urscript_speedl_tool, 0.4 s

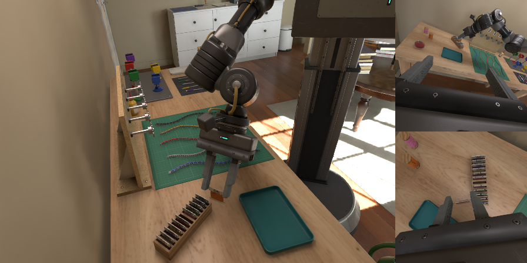R 14 387 364, -27 85 -46, -87 -2 49, 37. L 509 237 408, -96 27 -10, -16 -20 97, 110. Camera 498, -4 56 83, 100 7 0

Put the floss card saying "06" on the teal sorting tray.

speedl(in_tool([-0.082, -0.109, -0.021, 0.17, -0.21, -0.30]), a=5) # right
rq_move(175) # right
speedl(in_tool([0.000, 0.000, 0.000, 0.00, 0.00, 0.00]), a=5) # left
rq_move(0) # left
